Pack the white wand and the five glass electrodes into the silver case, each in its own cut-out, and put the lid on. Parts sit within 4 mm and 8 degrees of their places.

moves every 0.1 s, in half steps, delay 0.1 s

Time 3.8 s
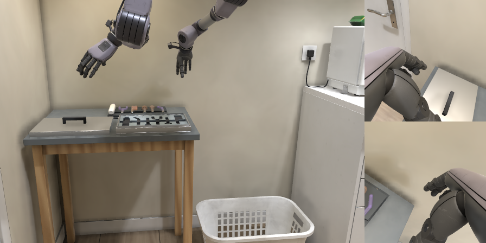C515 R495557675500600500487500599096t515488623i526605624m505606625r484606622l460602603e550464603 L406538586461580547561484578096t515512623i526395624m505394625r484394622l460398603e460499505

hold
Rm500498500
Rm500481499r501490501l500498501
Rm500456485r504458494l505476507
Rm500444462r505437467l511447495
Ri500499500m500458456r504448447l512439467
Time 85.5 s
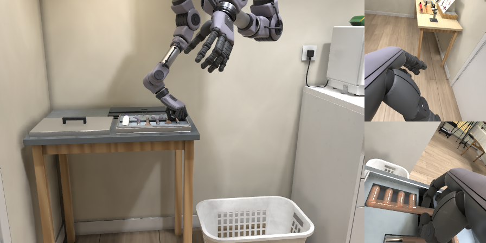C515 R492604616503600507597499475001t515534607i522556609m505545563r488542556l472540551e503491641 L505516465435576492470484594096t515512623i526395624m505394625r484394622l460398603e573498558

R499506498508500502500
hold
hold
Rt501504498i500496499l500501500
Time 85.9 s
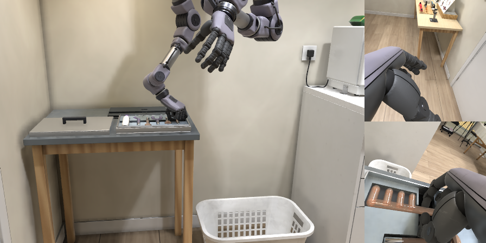C515 R492605616502599511597500475000t515535607i522556609m505545563r488542556l472540551e503492639 L505516465435576492470484594096t515512623i526395624m505394625r484394622l460398603e573498558

Rt500501500i500499500l500501500
Rt500499500i500500499l500499500
Ri500501499l500499500
Rt500498500
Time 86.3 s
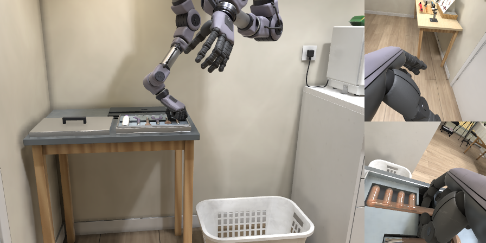C515 R492605616502599511597500475001t515535608i522556609m505545563r488542556l472540551e503492639 L505516465435576492470484594096t515512623i526395624m505394625r484394622l460398603e573498558

Ri500502500
Rt500495500i500504500
Rt500493500i501506500
Rt500491501i501507501
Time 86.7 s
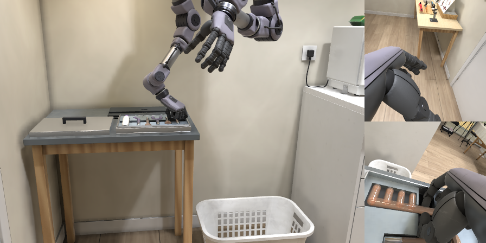C515 R492605616503599511597500475001t516535607i522557608m505545563r488542556l472539551e503492639 L505516465435576492470484594096t515512623i526395624m505394625r484394622l460398603e573498558

Rt499490501i501507501
Rt499489503i501508502
Ri501509502
R499504502t498488504
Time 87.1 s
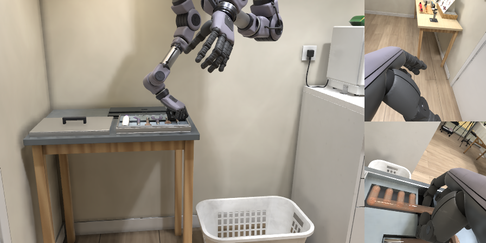C515 R492604616503599511597500475002t517534605i522557607m505545563r488542556l472539551e503492639 L505516465435576492470484594096t515512623i526395624m505394625r484394622l460398603e573498558

R499494502t498487503i500507503m500499511r500498510l501498508
R499480502t499493502i500501502m500499510r500498509
R499460502t499500500i500498500m500500505r500499505l500500504
R500444500t501507499i500494498m500500497r500500497l500501498
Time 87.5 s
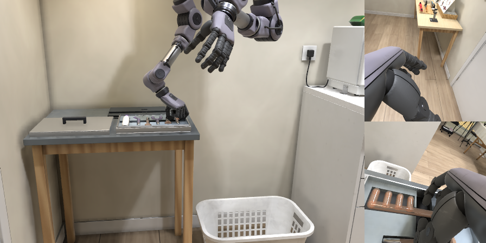C515 R492601616502599511597501475012t516525608i522561609m505543572r489540564l473537558e505491640 L505516465435576492470484594096t515512623i526395624m505394625r484394622l460398603e573498558

R502450501m500500497r500500497
R500462500t500500501i501505502m500500504r500500504l500499503
R500480500
Rt499498501r500500504
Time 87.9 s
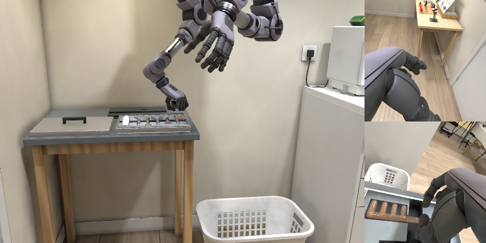C515 R492591616502599511597501475006t516531608i522560609m505543572r489540564l473537557e511486643 L505516465435576492470484594096t515512623i526395624m505394625r484394622l460398603e573498558

hold
hold
R500492500
R500482500
R500480500
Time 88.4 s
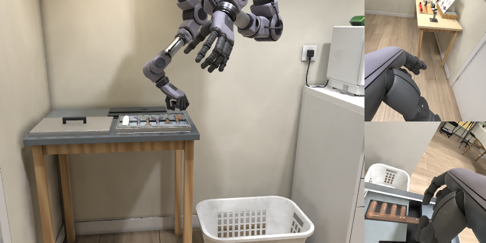C515 R492591616502599511597500475009t515529608i522563610m505544574r489540566l473537560e511485643 L505516465435576492470484594096t515512623i526395624m505394625r484394622l460398603e573498558

R500486500
R500492500
hold
hold
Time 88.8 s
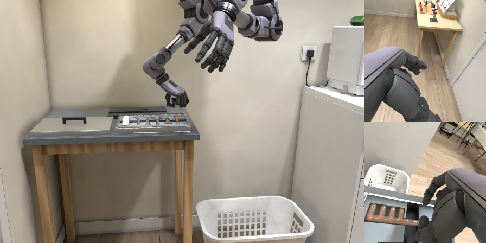C515 R492587616502599511597500475009t515529608i522563610m505544574r489540566l473537560e513484644 L505516465435576492470484594096t515512623i526395624m505394625r484394622l460398603e573498558

hold
Rt500499501i500501502m500500501
Rt500494507i501510510m500501510
Rt499479515i502525516m500510532
Rt500468514i503535512m500538547
Rt500469508i503530504m500559539
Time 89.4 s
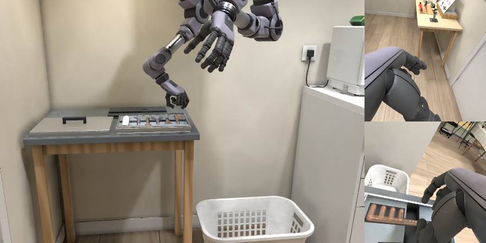C515 R492587616502599511597500475022t515522616i523575621m505544587r489540566l473537560e513484644 L505516465435576492470484594096t515512623i526395624m505394625r484394622l460398603e573498558

Rt501478500i501515499m500552518
hold
Rt500495499i500502499m500510499
hold
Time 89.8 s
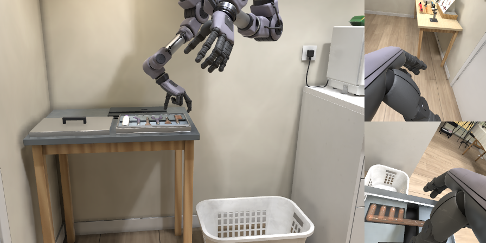C515 R492587616502599511597500475096t515490623i526604625m505603625r489540566l473537560e513484644 L505516465435576492470484594096t515512623i526395624m505394625r484394622l460398603e573498558

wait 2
Ri500499500
Ri500499501
Ri500501500
Ri500501500
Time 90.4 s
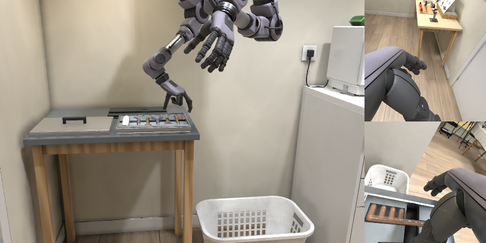C515 R492587616502599511597500475096t515487623i526605624m505606625r489540566l473537560e513484644 L505516465435576492470484594096t515512623i526395624m505394625r484394622l460398603e573498558

hold
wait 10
R500490500t500505501i500496501m500499500
R500478500t500509501i499493501m500496500
R502476501t500511501i499490501m500492500
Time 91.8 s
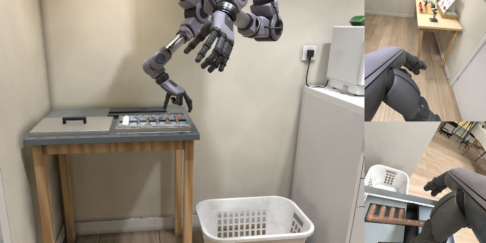C515 R492586616502599511597500475096t515489623i526605625m505606625r489540566l473537560e513484644 L505516465435576492470484594096t515512623i526395624m505394625r484394622l460398603e573498558

R500480500t500511500i499490500m500490500
Rt500511500i499490500m500489500
Rt500511500i499490500m500489500
R500500500t500511500i499490500m500489500
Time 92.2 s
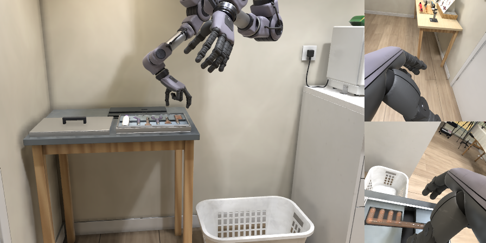C515 R492582616502599511597500475076t515503624i525592625m505595625r489540566l473537560e515482645 L505516465435576492470484594096t515512623i526395624m505394625r484394622l460398603e573498558

Rt500512500i499489500m500489500
Rt500512500i499489500m500489500
Rt500510500i499489500m500489500
Rt500502500i500495500m500490500
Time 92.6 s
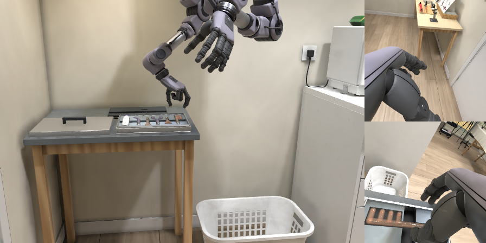C515 R492582616502599511597500475048t515517624i523578625m505581625r489540566l473537560e515482645 L505516465435576492470484594096t515512623i526395624m505394625r484394622l460398603e573498558

Rt500502500i500496500m500495500
Rt500498500i500499500m500499500 B504505502
Rt500504499i500496499m500499499r500500499l500500499 B512513506
Rt500501500i500499500m500498500r500499500l500501500 B521523512
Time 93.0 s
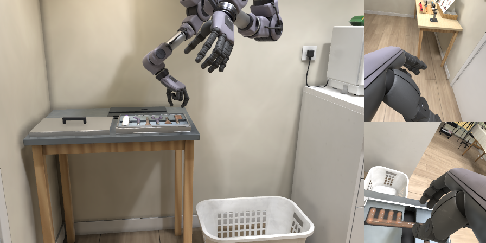C515 R492582616502599511597501476037t515520624i523572625m505573625r489540566l473537560e515482644 L506516465435576492470484594096t515512623i526395624m505394625r484394622l460398603e573498558

Ri500499500m500499500 B528532517
R501500496t500504500i500498500m500498500r500500499l500500499 B534539520
Rt500501500i500501500m500499500r500501500l500499500 B539545522
Ri500501500 B541547523
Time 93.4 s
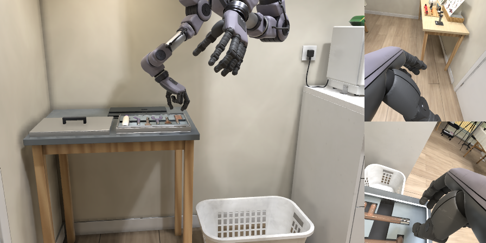C515 R492582598502599511598500480033t515522624i523570625m505571625r489540566l473538559e514482627 L513516447435576489466484593096t515512623i526395624m505394625r484394622l460398603e576498544

Rr500500501l500500501 B542548525
B540546524
B535541521
B530535518
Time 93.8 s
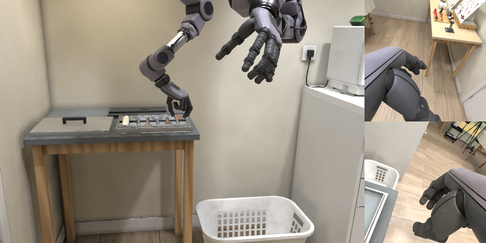C515 R495582568501599511599500487033t515523624i523571625m505571625r489540566l473537560e514482600 L526515420436575484459484590096t515512623i526395624m505394625r484394622l460398603e582498521

B524528514
B516518509
B508508505
hold
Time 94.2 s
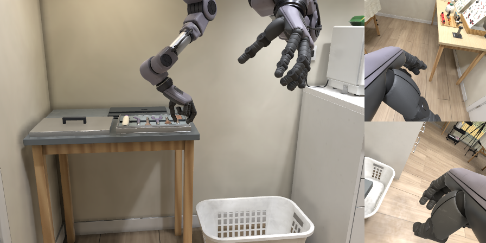C515 R497582550501599511600500492033t515523624i523571625m505571625r489540566l473537560e516482584 L536515404437575481455484588096t515512623i526395624m505394625r484394622l460398603e587498508

hold
hold
hold
hold
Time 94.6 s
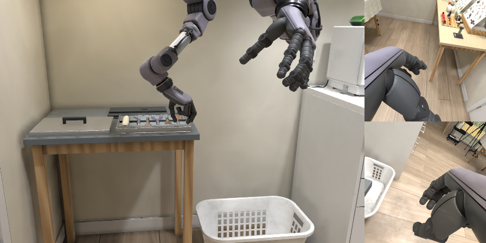C515 R497582551501599511600500492033t515523624i523571625m505571625r489540566l473537560e515482583 L536516404437576481455484588096t515512623i526395624m505394625r484394622l460398603e587498508

R483498508504492501500
R464496517506482500500
R440496532513468499500
R422496544516456500500
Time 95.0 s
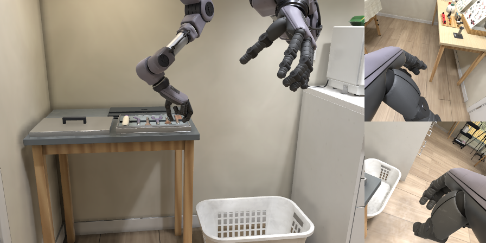C515 R492582554499599514600500501033t515523624i523571625m505571625r489540566l473537560e513483584 L536516404437576481455484588096t515512623i526395624m505394625r484394622l460398603e587498507

R414496545518452503500
R409498546519452505500
R409498548519450507500
R410498551518450509500
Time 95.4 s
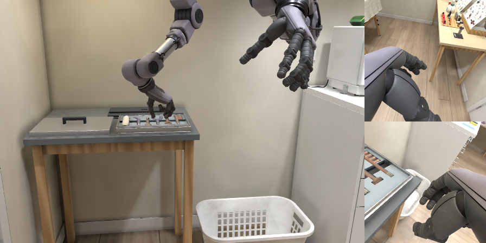C515 R473581564490596525593500536033t515523624i523571625m505571625r489540566l473537560e503489583 L536516404437576481455484588096t515512623i526395624m505394625r484394622l460398603e587498507

R412498551518450511500
R412498549517450513500
R410498551515450514500
R414498552513450514500
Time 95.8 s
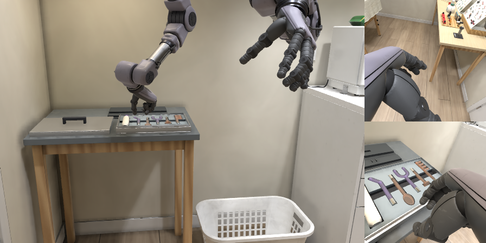C515 R453580575473591530574500567033t515523624i523571625m505571625r489540566l473537560e497491583 L536516404437576481455484588096t515512623i526395624m505394625r484394622l460398603e587498507

R413498554512448516500
R413498554512450518500
R411498555509450519500
R411498555508450519500
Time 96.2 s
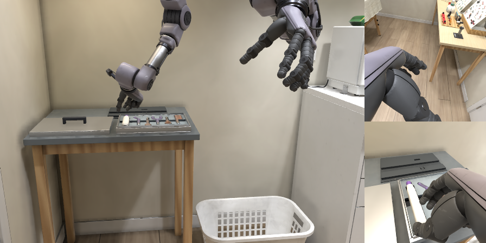C515 R433580586452585524545500589033t515523624i523571625m505571625r489540566l473537560e492489589 L536516404437576481455484588096t515512623i526395624m505394625r484394622l460398603e587498507

R413498556506448518500
R415498554504450518500
R417498555501452519500
R425498548500456516500
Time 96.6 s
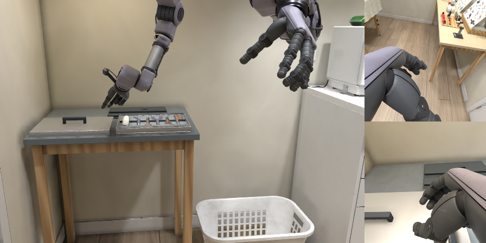C515 R413579597436576507510500600033t515523624i523571625m505571625r489540566l473537560e485485597 L536516404437576481455484588096t515512623i526395624m505394625r484394622l460398603e587498507

R445498537499466512500
R464496526498478508500
R484498512499490504500
hold
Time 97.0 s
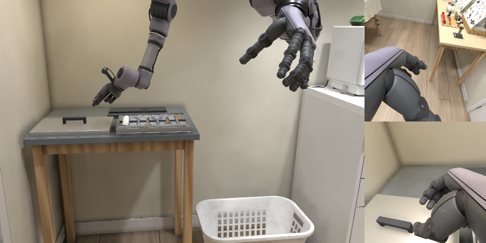C515 R402578603430571492488500599033t515523624i523571625m505571625r489540566l473537560e478481603 L536516404437576481455484588096t515512623i526395624m505394625r484394622l460398603e587498507

hold
hold
hold
hold
R484506498
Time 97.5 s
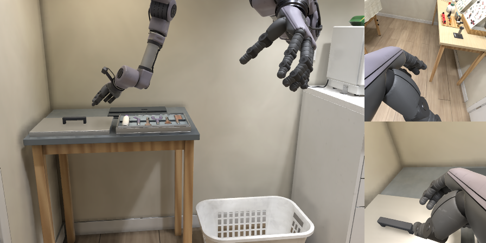C515 R402578603430571492488500599033t515523624i523571625m505571625r489540566l473537560e477480603 L536516404437576481455484588096t515512623i526395624m505394625r484394622l460398603e587498507

R462514496501500498500
R438522492500500494500
R428528491501500488500
R428536491502500486500
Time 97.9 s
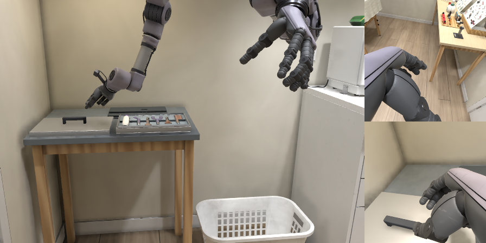C515 R393582602432573491488500599033t515523624i523571625m505571625r489540566l473537560e472483600 L536516404437576481455484588096t515512623i526395624m505394625r484394622l460398603e587498507

R432540490502500484500
R454542494
R472542497501500496500
R490534499501500498500
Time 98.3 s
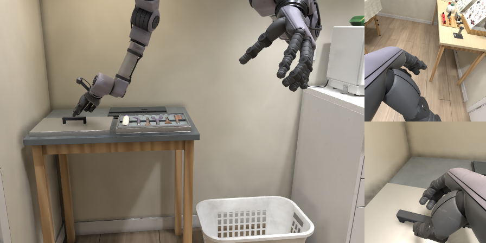C515 R380591601438578492488500599033t515523624i523571625m505571625r489540566l473537560e461490590 L536516404437576481455484588096t515512623i526395624m505394625r484394622l460398603e587498507

R496522499
hold
R502504501
hold
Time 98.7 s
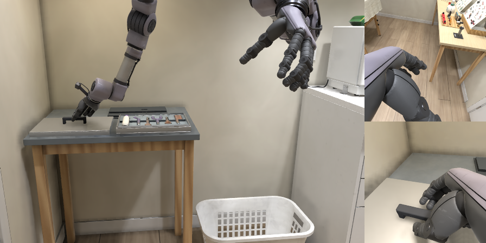C515 R379595601439579492487500599033t515523624i523571625m505571625r489540566l473537560e458494583 L536516404437576481455484588096t515512623i526395624m505394625r484394622l460398603e587498507

Rt500501500i500499500m500499500
Rt500504500i500495500m500495500
hold
Rt500504500i500495500m500495500
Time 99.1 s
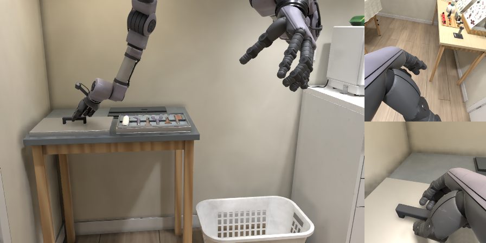C515 R379595601439579492488500599028t515525624i522568625m505568625r489540566l473537560e458494583 L536516404437576481455484588096t515512623i526395624m505394625r484394622l460398603e587498507

Rt500503500i500495500m500495500
Rt500503500i500495500m500495500
Rt500503500i500495500m500495500
Rt500503500i500495500m500495500
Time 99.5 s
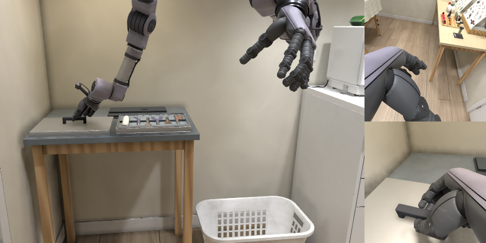C515 R379595601439579492488500599018t515529624i522562625m505562625r489540566l473537560e458494583 L536516404437576481455484588096t515512623i526395624m505394625r484394622l460398603e587498507

Rt500503500i500495500m500499500
Rt500504500i500499500m500501500
Rt500502499i500498499m500498499
Rt501510497i499494497m500493497r500500498l500500498
Rt501517494i499489496m500489496r500500497
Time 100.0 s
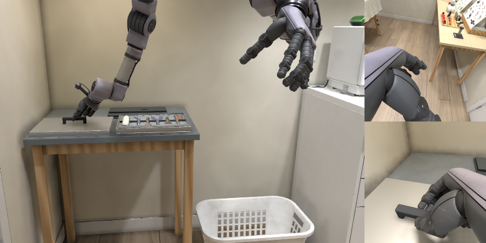C515 R379595601439579492488500599014t515531624i522560626m505561625r489540566l473537560e458494583 L536516404437576481455484588096t515512623i526395624m505394625r484394622l460398603e587498507

Rt502520493i499488496m500490496l500500497
Rr500500497
Rr500500497l500500498
Ri499490496l500500498
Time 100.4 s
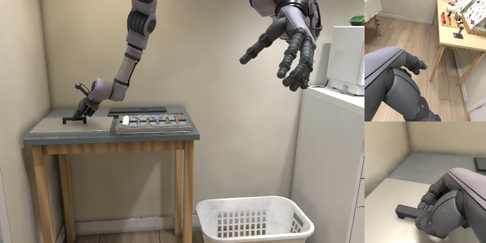C515 R379595601439579492488500599011t515532624i521558625m505558625r489540562l473538557e458494583 L536516404437576481455484588096t515512623i526395624m505394625r484394622l460398603e587498507

Rr500500497l500500498
hold
R500498500r500501497l500501498
R500488500
R502474501
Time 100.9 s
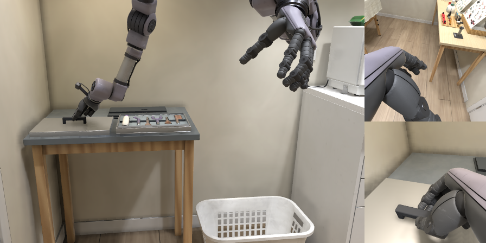C515 R380595601439579492488500599011t515532624i521558625m505558625r489540559l473538554e458494583 L536516404437576481455484588096t515512623i526395624m505394625r484394622l460398603e587498507

R515454504r500501498l500501498
R536440505
R568444510502500501500
R592460512
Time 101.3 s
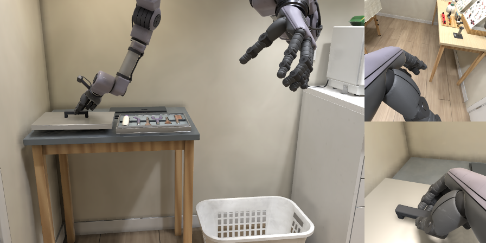C515 R383587601439579492488500599011t515532624i521558625m505558625r488542556l472539552e463487595 L536516404437575481455484588096t515512623i526395624m505394625r484394622l460398603e587498507

R607478512501500502500r500501500l500501499
R607488512503500505500
R609494510
R608500512501498502500
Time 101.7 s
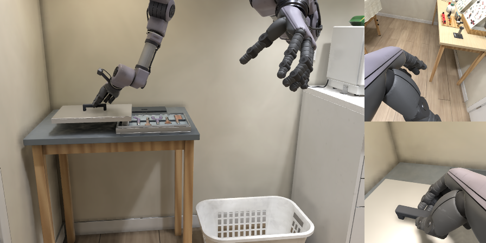C515 R405580604438578494488498599011t515532624i521558625m505558625r488543556l472540551e478480604 L536516404437576481455484588096t515512623i526395624m505394625r484394622l460398603e587498507

R608500514
R608500512501500502500
R608500512
R610500513502500501500
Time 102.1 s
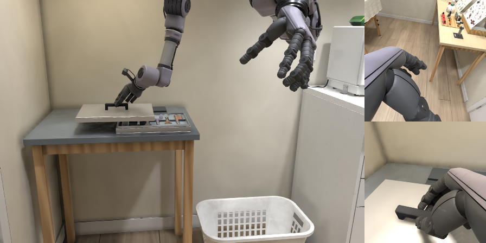C515 R428580606437577495488496599011t515532624i521558625m505558625r488543556l472540551e493476604 L536516404437576481455484588096t515512623i526395624m505394625r484394622l460398603e587498507

R608500514504500501500
R608502512
R603502511501500502500
R588502511
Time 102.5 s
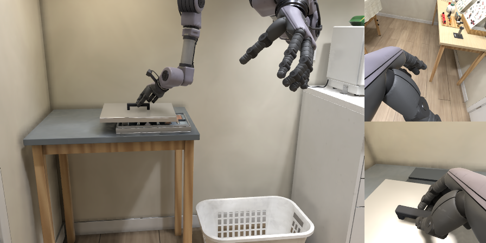C515 R453581609436577497488494599011t515532624i521558625m505558625r488543556l472540551e507473601 L536516404437576481455484588096t515512623i526395624m505394625r484394622l460398603e587498507

R562504508
R536506503
R516504502t504519493
hold
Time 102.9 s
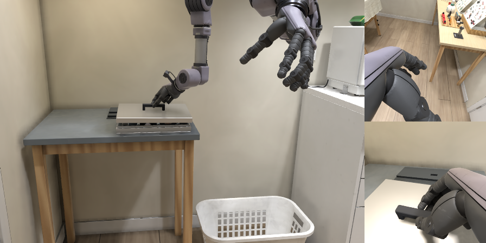C515 R467582611435576497488494599011t515532624i521558625m505558625r488543556l472540551e513472597 L536516404437576481455484588096t515512623i526395624m505394625r484394622l460398603e587498507

hold
hold
hold
hold
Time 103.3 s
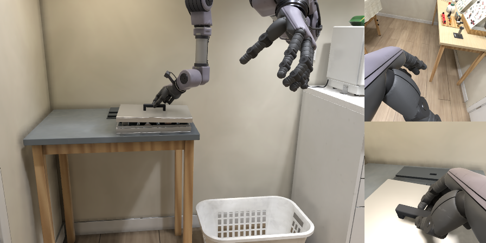C515 R467582611435576497488494599011t516533624i521558625m505558625r488543556l472540551e513472597 L536516404437576481455484588096t515512623i526395624m505394625r484394622l460398603e587498507

R499498504
hold
R499500502502500501500
hold
